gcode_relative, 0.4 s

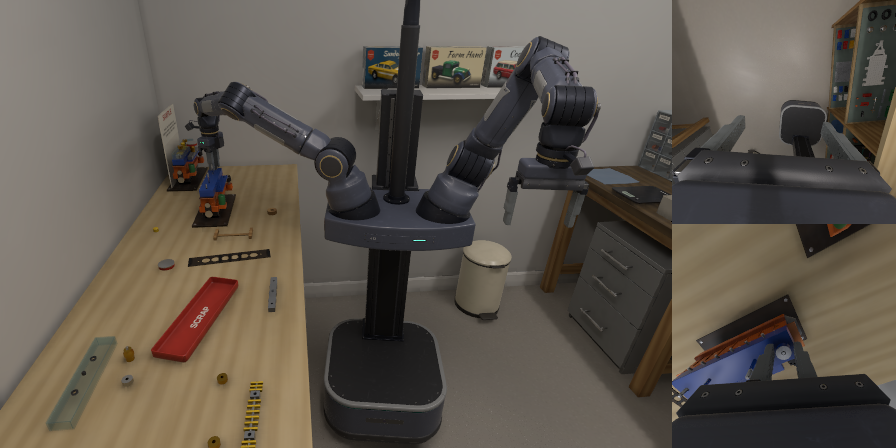R -217 -691 148, 0 0 -100, -98 18 0, 28. L 494 237 321, 0 0 -100, 0 -100 0, 110. Base. Camera 1256 -120 697, -88 -6 -47, -7 100 1

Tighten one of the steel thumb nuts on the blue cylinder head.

T1 G91 G1 X0.4 Y-0.2 Z-0.2 A0.1 B-0.1 C44.9 S27.6
